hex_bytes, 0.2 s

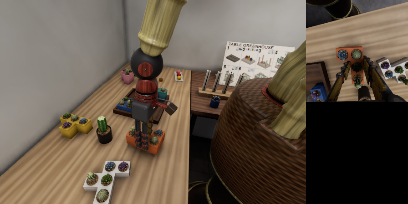R -10 403 343, 0 100 -1, -40 -1 -92, 40. Base. Camera 464, 2 57 82, 100 -4 0

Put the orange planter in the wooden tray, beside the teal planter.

7296B37447F57F9B1BC93800800800
